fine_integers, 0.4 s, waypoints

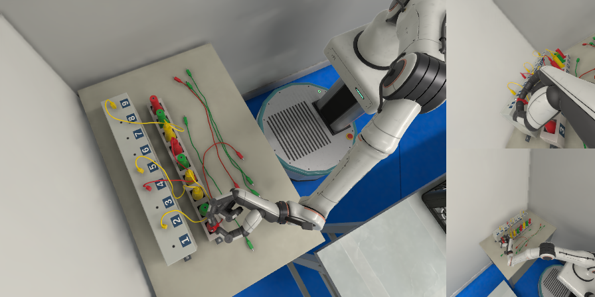R 828 280 160, 98 16 -12, 17 -98 11, 0, tips 25 53 155, 26 80 156, 9 64 89, -14 61 80, -31 59 72. Base. Camera 849 273 891, -20 -25 -95, -89 45 7
82798,28045,15997,-23078,-3126,-20626,0,2547,5327,15456,2589,8000,15587,919,6401,8854,-1428,6066,7952,-3103,5936,7201,0,0,0

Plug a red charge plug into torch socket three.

78547,23686,18213,-25096,-6654,-18525,0,2787,7552,14222,3087,5898,14287,921,6406,8851,-1486,6055,7910,-3036,5929,7190,4,-12,-8
